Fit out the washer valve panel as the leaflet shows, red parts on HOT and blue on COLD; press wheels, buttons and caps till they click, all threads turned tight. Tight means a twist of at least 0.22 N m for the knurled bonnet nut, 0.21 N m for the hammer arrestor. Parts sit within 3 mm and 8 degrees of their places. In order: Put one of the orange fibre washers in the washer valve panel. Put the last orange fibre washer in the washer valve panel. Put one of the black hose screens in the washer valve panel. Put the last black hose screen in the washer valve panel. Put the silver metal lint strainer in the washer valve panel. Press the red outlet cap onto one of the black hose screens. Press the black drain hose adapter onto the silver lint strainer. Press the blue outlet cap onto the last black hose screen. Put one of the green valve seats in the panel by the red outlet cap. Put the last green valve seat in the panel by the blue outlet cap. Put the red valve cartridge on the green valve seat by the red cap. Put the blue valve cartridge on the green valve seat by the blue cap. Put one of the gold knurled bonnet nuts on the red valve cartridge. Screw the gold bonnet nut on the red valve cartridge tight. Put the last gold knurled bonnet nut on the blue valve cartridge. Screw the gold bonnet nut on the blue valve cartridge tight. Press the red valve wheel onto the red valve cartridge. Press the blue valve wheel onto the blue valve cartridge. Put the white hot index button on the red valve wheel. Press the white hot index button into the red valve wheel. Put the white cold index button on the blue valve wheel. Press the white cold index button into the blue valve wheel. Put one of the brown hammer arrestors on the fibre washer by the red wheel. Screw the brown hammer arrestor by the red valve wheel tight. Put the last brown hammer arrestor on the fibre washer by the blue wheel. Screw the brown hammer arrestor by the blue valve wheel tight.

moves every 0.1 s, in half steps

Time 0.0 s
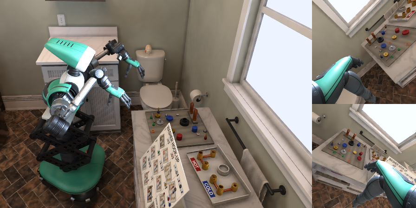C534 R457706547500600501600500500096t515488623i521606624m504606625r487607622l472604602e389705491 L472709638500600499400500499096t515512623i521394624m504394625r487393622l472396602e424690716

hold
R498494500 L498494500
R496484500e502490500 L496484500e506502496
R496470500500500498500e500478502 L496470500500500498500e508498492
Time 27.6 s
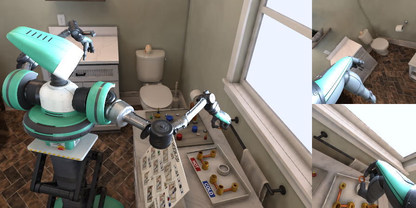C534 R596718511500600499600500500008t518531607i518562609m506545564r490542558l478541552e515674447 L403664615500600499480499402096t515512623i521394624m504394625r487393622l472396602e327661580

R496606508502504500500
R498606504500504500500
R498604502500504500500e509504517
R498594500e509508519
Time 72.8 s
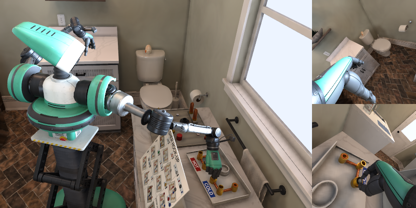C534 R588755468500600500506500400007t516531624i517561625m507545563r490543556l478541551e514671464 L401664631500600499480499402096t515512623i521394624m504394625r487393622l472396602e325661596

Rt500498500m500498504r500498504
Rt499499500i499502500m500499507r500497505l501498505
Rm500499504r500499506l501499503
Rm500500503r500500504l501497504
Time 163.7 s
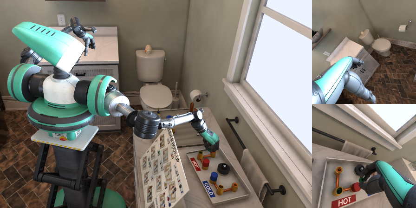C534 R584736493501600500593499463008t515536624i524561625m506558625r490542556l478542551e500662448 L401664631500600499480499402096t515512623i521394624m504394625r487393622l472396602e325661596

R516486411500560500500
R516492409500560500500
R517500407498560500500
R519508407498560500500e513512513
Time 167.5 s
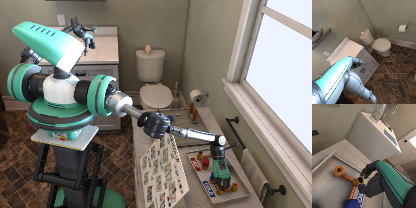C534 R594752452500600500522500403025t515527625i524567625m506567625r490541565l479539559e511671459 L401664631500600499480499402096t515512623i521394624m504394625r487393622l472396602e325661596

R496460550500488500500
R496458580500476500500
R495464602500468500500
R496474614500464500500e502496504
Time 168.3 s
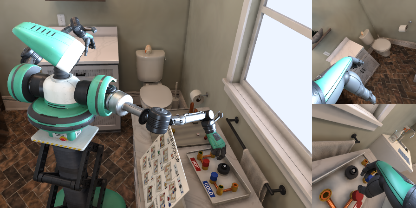C534 R593741494500600500564500423028t515525625i524568625m506568625r490541566l479539559e513666462 L401664631500600499480499402096t515512623i521394624m504394625r487393622l472396602e325661596

R498496616500458500500
R500498616502458500500
R500502616500460502500
R498506616500462500500
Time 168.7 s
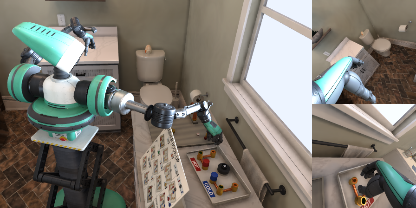C534 R593740520500600499584500446028t515525625i524568625m506568625r490541566l479539559e518666472 L401664631500600499480499402096t515512623i521394624m504394625r487393622l472396602e325661596

R498510614502464500500
R499514612502466500500
R497520600500476500500
R496526582500488500500
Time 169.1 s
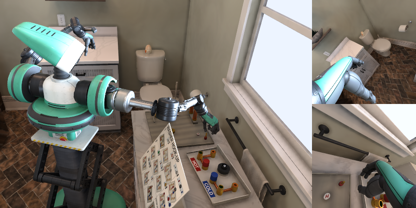C534 R592744544500600499595500468028t515525625i524568625m506568625r490541566l479539559e523667485 L401664631500600499480499402096t515512623i521394624m504394625r487393622l472396602e325661596

R497528558
R498528534
R499522514
hold
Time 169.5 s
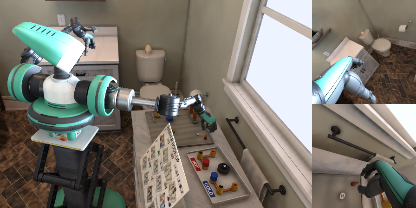C534 R592750553499600499595500470028t515525625i524568625m506568625r490541566l479539559e524669494 L401664631500600499480499402096t515512623i521394624m504394625r487393622l472396602e325661596

R500500500
hold
hold
hold
R500518498
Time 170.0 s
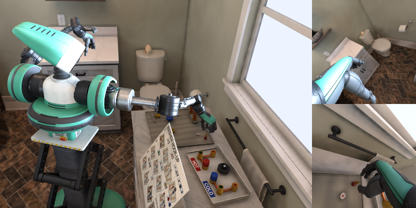C534 R592750553500600499595500470028t515525625i524568625m506568625r490541566l479539559e524669494 L401664631500600499480499402096t515512623i521394624m504394625r487393622l472396602e325661596

R500540498
R500552498
R500554500t500503500i500498500m500497500
R498546500t501504499i500499500m500499500
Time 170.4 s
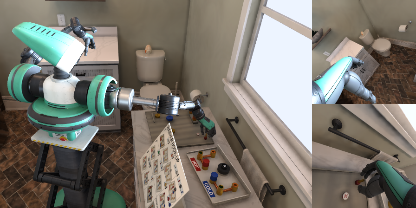C534 R592760553500600499595500470027t515526625i524568625m506568625r490541566l479539559e524671499 L401664631500600499480499402096t515512623i521394624m504394625r487393622l472396602e325661596

R498532500t501508498i500497499m500497499r500500499l500501498
R500516500t500501500i500501500m501500500r500500501l500501500e499498512
Rt500503500i500499500m500498500r500499500
Rt500506499i499498500m500497499r500500498l500500498
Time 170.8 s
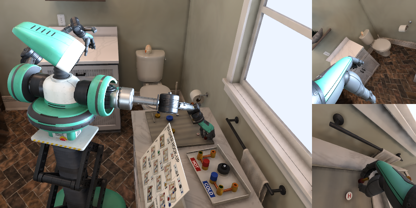C534 R592765553500600500595500470021t515530624i524567625m507566625r490540566l478539559e524672502 L401664631500600499480499402096t515512623i521394624m504394625r487393622l472396602e325661596

Rt500500501i500500501m500499500r500500501l500500501
Rt500502501i500497501m500496501r500500501
Ri501497500m500497501
Rt500504500i500494500m500496500
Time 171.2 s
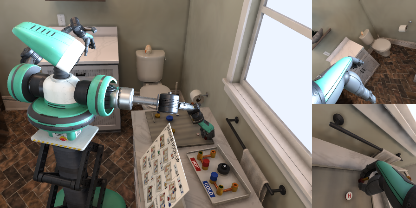C534 R592765553500600499595500470015t515533625i524564626m506562626r490540566l478539560e524672502 L401664631500600499480499402096t515512623i521394624m504394625r487393622l472396602e325661596

Rt500505500i500494500m500494500
Rt500505500i500495500
Rt500502499i500498499m500499499
Rt500507497i499497498m500498498r500500499l501500499
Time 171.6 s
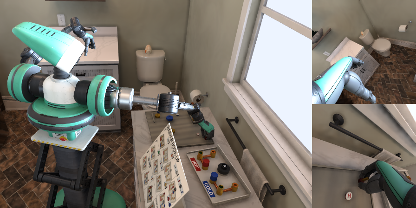C534 R592765553500600499595500470011t515534625i524560626m506559626r490540566l478539560e524672502 L401664631500600499480499402096t515512623i521394624m504394625r487393622l472396602e325661596

Rt501512496i499496498m500497497r500500497l501500497
Rt501513496i499495499m500495498
Rr500500497
Rt501511497i499494498r500500497l501500498
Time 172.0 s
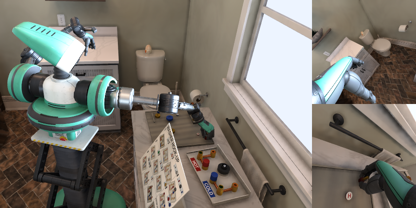C534 R592765553500600499595500470009t515536624i524561626m507560625r490540563l479540557e524672502 L401664631500600499480499402096t515512623i521394624m504394625r487393622l472396602e325661596

Rt501510497l501500498
Rr500500497l500500498
Rr500500497l500500498
R498496498
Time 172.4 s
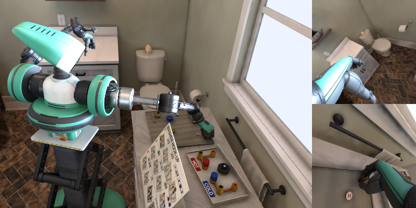C534 R592765553500600499595500470009t515536624i524560625m507560625r490540560l479540555e524672502 L401664631500600499480499402096t515512623i521394624m504394625r487393622l472396602e325661596

R495480486500502500500r500501497l500501498
R489460471500506500500
R483444447500518500500
R474436427500532500500t502511496r500501499l500501498
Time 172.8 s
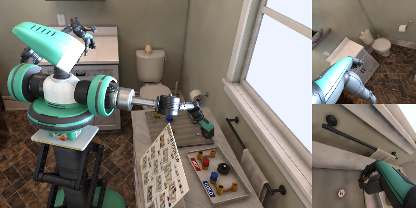C534 R590757546500600500593500463009t515536624i524560625m507560625r490541557l479541553e524669492 L401664631500600499480499402096t515512623i521394624m504394625r487393622l472396602e325661596

R468440410500542500500
R467448402500546500500
R465462398500548500500m499494497r499501499e476496425
R463474400498546502500
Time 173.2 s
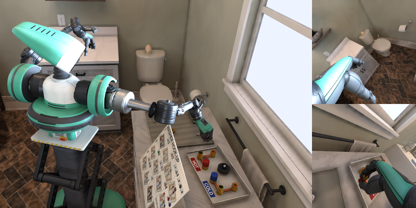C534 R583746526501600500576500435009t515536624i524561625m507560625r490542557l478541551e520667475 L401664631500600499480499402096t515512623i521394624m504394625r487393622l472396602e325661596

R466490410498538502500
R472504425500530502500
R480518449500520502500t502510497i498493498m500496499r500501499
R489524473498510502500
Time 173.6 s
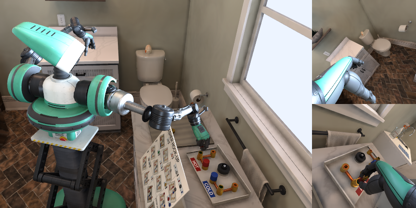C534 R576746510500600500559500419008t516537624i524561625m506558625r490542556l478541551e515666466 L401664631500600499480499402096t515512623i521394624m504394625r487393622l472396602e325661596

R496516490498504500500
R500506498
hold
hold
hold
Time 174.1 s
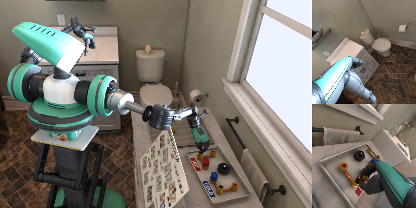C534 R576749509500600499558500418008t516536624i524561626m506558625r490543556l478541551e515666466 L401664631500600499480499402096t515512623i521394624m504394625r487393622l472396602e325661596

R502502500
R502506502
R502510502
R500510500
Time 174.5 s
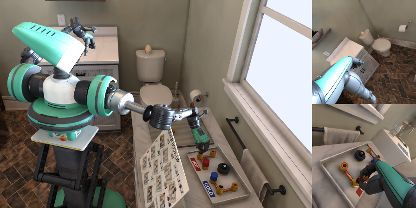C534 R577750509500600500558500418008t516536624i524561626m506558625r490543556l478541551e516666467 L401664631500600499480499402096t515512623i521394624m504394625r487393622l472396602e325661596

R498510500
R500510500t500510497
R500510500t500507498i499494499m500497499
Rt500503499i500498499m500499499
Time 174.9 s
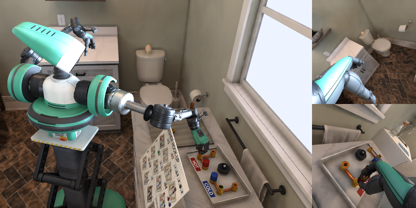C534 R576752509500600500558500419009t515536624i524561626m506558625r490543556l478541551e516666468 L401664631500600499480499402096t515512623i521394624m504394625r487393622l472396602e325661596

Rt501500500i500501500m500501500
Rt501499500i500502500
Rt500498500i500502500m500502500
Rt500497500i500502500m500503500
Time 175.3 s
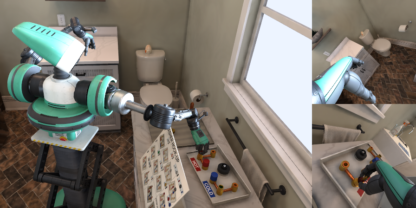C534 R576752509500600499558500418012t516534624i524563626m506560625r490543556l478541551e516666468 L401664631500600499480499402096t515512623i521394624m504394625r487393622l472396602e325661596

R500500500t500494500i500505500m500506500r500499501l500499501
Rt500494500i499504500r500499502
Ri499502500r500500505l501498505
Rt499498500r500499504l501499504
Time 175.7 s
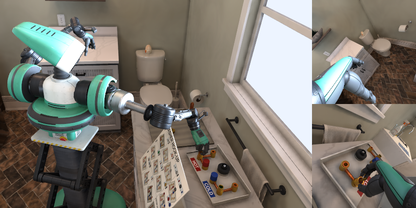C534 R576753509500600499558500418023t516528624i524567626m506565625r490542558l478540552e516666468 L401664631500600499480499402096t515512623i521394624m504394625r487393622l472396602e325661596

Rr500499507
Rl500501503
Rr500499505l500500503
Rr500500502
